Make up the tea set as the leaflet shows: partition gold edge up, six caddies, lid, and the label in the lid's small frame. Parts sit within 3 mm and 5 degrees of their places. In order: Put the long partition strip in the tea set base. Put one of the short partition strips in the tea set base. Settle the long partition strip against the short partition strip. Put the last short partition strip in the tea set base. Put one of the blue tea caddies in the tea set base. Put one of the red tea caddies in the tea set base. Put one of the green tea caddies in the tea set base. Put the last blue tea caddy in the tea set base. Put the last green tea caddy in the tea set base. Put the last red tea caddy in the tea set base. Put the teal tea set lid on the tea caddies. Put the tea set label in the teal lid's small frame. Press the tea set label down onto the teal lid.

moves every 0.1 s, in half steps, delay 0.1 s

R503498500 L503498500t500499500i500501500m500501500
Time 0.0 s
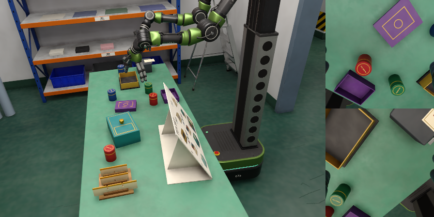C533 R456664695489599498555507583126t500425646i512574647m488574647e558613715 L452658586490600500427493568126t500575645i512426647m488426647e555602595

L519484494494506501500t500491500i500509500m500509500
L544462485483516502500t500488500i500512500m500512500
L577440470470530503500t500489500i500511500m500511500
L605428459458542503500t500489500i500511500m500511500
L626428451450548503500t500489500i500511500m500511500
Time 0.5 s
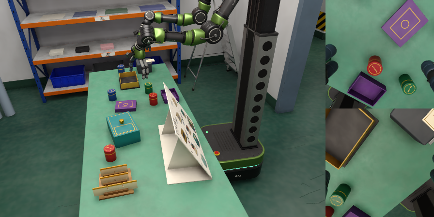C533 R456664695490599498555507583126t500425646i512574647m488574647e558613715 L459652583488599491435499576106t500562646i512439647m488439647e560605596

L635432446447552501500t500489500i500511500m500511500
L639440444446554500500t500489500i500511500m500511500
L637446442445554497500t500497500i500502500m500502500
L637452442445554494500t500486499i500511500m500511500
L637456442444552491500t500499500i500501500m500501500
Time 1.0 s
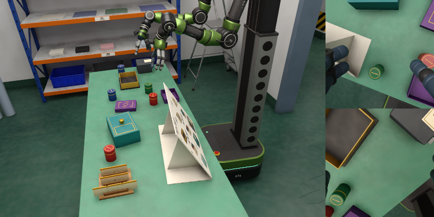C533 R456664695490599498555507583126t500425646i512574647m488574647e558613715 L483640572478591464462526589079t500549646i512453647m488453647e580615599

L639462444444554491500t500486498i500511499m500511499
L639468444444554488500t500503500i500499500m500499500
L637478442445552487500t500503500
L633486444448550486500i500496500m500496500
L619496451454544485500
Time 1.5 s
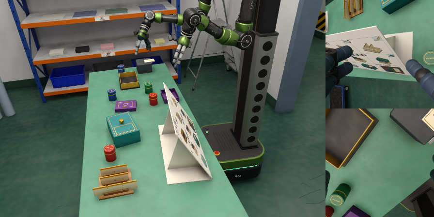C533 R456664695490599498555507583126t500425646i512574647m488574647e558613715 L513632558462572442501563577070t500544645i512457647m488457647e603619606

L600506459462538487500
L569508471473526490500
L539508484
hold
hold
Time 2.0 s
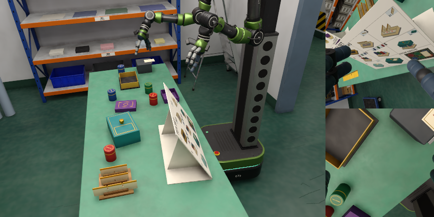C533 R456664695489599498555507583126t500425646i512574647m488574647e558613715 L528632551453562437520577560072t500545645i512456647m488456647e620619615

hold
R502498501
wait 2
L504498501
L504496501
hold
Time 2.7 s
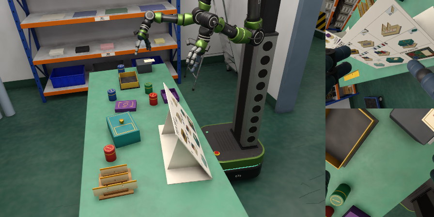C533 R456664695489599498555507583126t500425646i512574647m488574647e558613715 L529633551453561436521578559072t500545645i512456647m488456647e621618615

hold
hold
R518524523507502500500t500505500i500495500m500495500 L494498518513484510500
R531548545516506499500t500512500i500488500m500488500 L484498535525470516500
R546572569524508498500t500511500i500489500m500489500 L476498549536456522500
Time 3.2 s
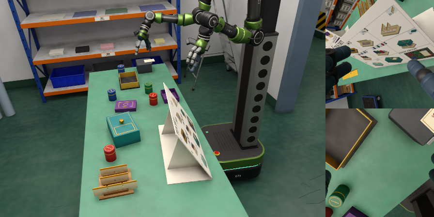C533 R457666696490599500556506583125t500428646i512570647m488570647e558613715 L529632552455562436517576563072t500545645i512456647m488456647e621618615

R548578576527508497500t500511499i500490499m500490499 L475498554541452525500
R546574569524508498500t500511499i500490499m500490499 L475498554544450525500
R538560556521506498500t500511500i500489500m500489500 L473496553544452525500
R525538536t500512500i500488500m500488500 L475496551546452522500
Rt500513500i500487500m500487500 L473498553545452521500
